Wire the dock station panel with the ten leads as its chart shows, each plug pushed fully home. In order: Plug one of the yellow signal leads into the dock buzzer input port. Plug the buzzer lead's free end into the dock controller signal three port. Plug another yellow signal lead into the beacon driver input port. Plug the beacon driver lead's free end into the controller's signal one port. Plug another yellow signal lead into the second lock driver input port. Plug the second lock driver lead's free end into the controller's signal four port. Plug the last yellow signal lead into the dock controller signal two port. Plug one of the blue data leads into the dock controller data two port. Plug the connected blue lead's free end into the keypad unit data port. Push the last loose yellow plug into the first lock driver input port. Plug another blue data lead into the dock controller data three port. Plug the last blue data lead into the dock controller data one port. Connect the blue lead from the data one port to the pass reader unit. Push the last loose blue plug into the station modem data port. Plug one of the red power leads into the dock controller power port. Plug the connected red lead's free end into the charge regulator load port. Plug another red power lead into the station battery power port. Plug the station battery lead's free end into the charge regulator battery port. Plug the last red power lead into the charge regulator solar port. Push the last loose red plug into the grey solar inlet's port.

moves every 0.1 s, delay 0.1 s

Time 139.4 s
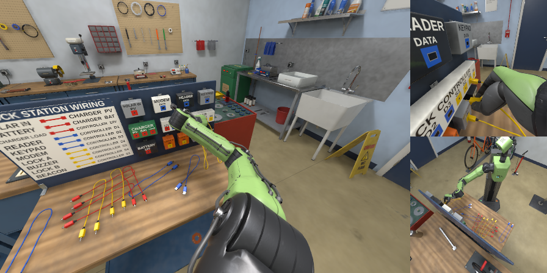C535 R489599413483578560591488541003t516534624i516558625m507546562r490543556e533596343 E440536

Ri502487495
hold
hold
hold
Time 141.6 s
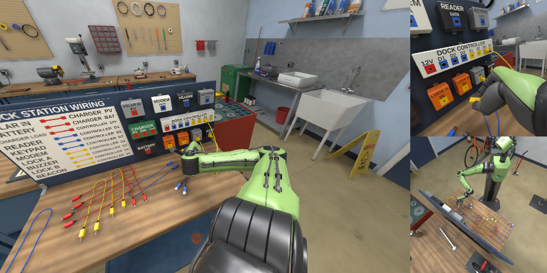C535 R474621382446568549554483583001t516536624i516558625m507546563r490543556e560586337 E440536

R504538465488487497500i509459473
R506540476489491496500
R506540486491494496500
R504531493494497498500t507538479i509461476
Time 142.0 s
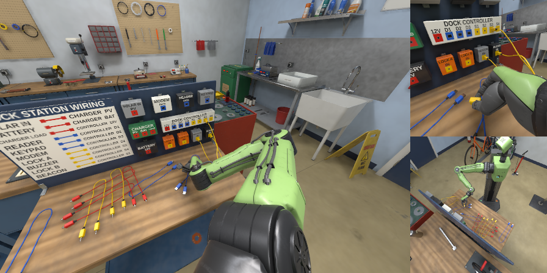C535 R475636367441576528536494593001t516536624i516558625m507546563r490543556e563577338 E440536

R500518497497499499500t507539478i509461475
R498508498t505533484i507466481r500501499
Rt504526489i505473487m500500498
R500500500500500500500t504520493i504479491m500500499
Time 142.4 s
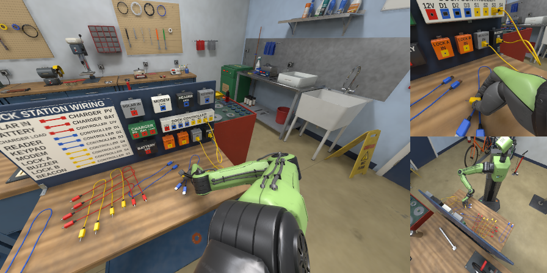C535 R476645365442579521534500594001t516536624i516558625m507546563r490543556e566591330 E440536

hold
hold
hold
hold
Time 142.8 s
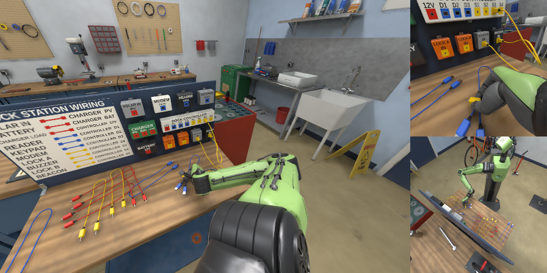C535 R476646365442579521534500594002t517534625i516557625m507546561r490544555e566591330 E440536

R494503502
R487506505
R482506506t501521492m499499501r500499501
R481504507
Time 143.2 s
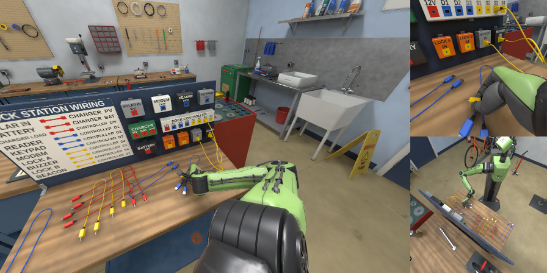C535 R473647366442579521534500594002t517534625i516557625m507546561r490544555e565599325 E440536

R483503507
R486502505500500500500
R491501503
R495500503500500500500
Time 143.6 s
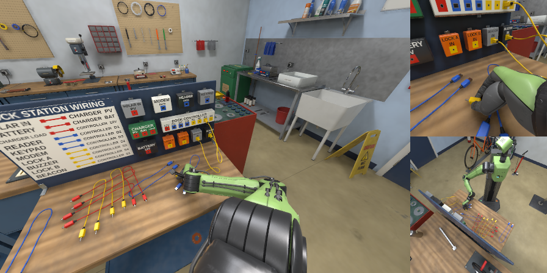C535 R466649368442579521534500594002t517535625i516557625m506545562r490543556e558613319 E440536

hold
hold
R499501500t502523491i504478490
Rt502521492i504480491
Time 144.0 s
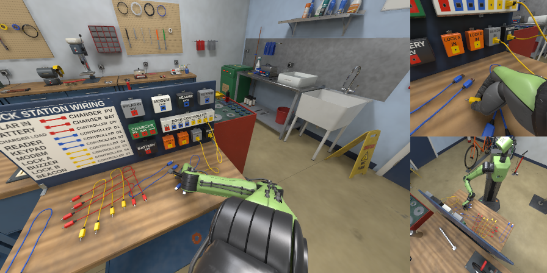C535 R464649369442579521534500594002t517535625i516557625m506545562r490543556e556615319 E440536

Rt502523491i504478490
Rt502527488i503473487
R500500500t503521492i498479491
Rt504522492
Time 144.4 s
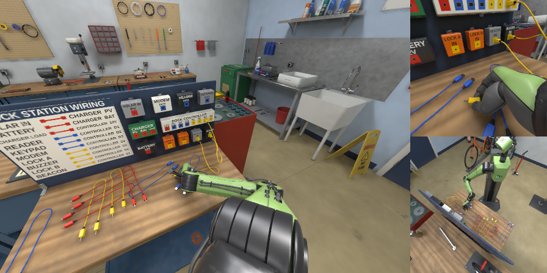C535 R464649369442579520534500594001t515535624i518557625m506545562r490543556e556615319 E440536

Rt504520492
hold
Rt502514496i499485494
R500499499t500503499i499497499
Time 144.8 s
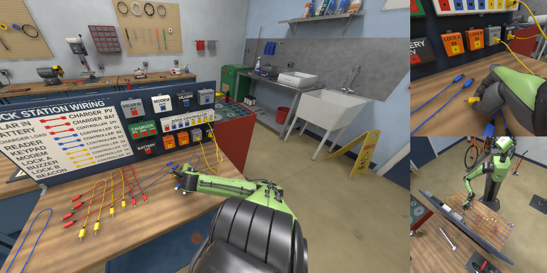C535 R464649369442579520534500594001t516535624i520558626m506545562r490543556e556615319 E440536

Rt500499500i500501500
R501499499t500498500i501503500
Rt500497500i501503500
R501498499t500495500i500505500m500500501r500500501
